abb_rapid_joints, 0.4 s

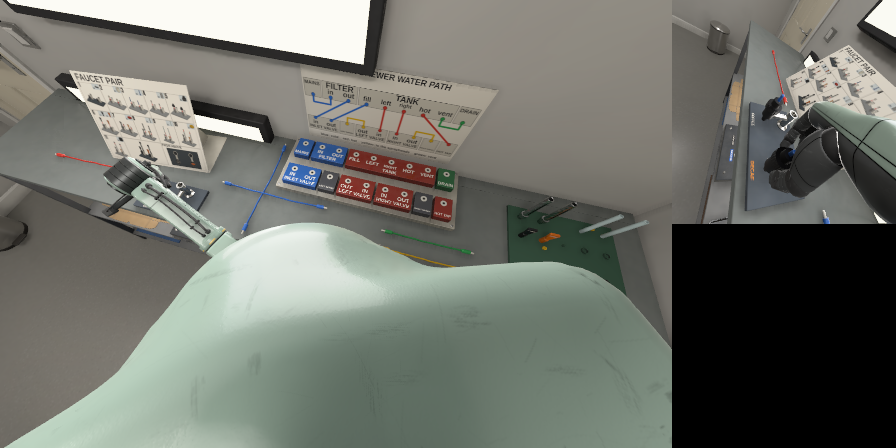R joints -35 31 91 -7 -84 8, 639 388 989, 2 0 -100, 91 42 1, 23, tips 18 27 149, 22 85 150, 8 54 91, -13 49 81. Torso joints 684. Base. Camera 86 -20 1641, 38 -14 -91, -34 -94 0
MoveAbsJ [-35.1,31.1,90.6,-6.6,-84.4,8.4], vmax, fine, tool0;
g_MoveTo 23.4;
Set_thumb [18.5,26.9,148.7];
Set_index [21.9,85.3,150.4];
Set_middle [8.3,53.6,91.3];
Set_ring [-13.4,49.4,80.9];
Set_torso [684.4];
Set_base [0.0,0.0,0.0];

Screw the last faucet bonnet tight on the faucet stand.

g_MoveTo 6.4;
Set_thumb [-1.9,39.2,148.5];
Set_index [41.2,73.2,150.1];
Set_middle [8.3,53.6,91.0];
Set_ring [-13.4,49.4,80.1];
Set_base [-0.1,0.0,0.0];
